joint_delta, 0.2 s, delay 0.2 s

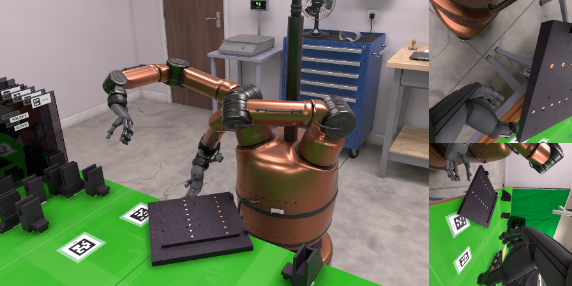R joints 98 58 98 95 -32 61 -116, 438 -423 234, 67 0 -74, 1 100 1, 71, tips 13 -2 104, 18 81 105, 3 81 105, -11 81 102. L joints -49 94 31 90 70 -87 149, 304 -248 7, 100 9 -1, 1 1 100, 48, tips 13 -9 105, 18 -69 106, 3 -70 105, -10 -71 102. Torso joints 93. Camera 1243 542 768, -74 -52 -42, -56 83 -4

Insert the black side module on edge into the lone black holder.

R500500500501500499501501t500500500i500500500 L512490495518495504505491t500495500i500504500m500505500r500505500
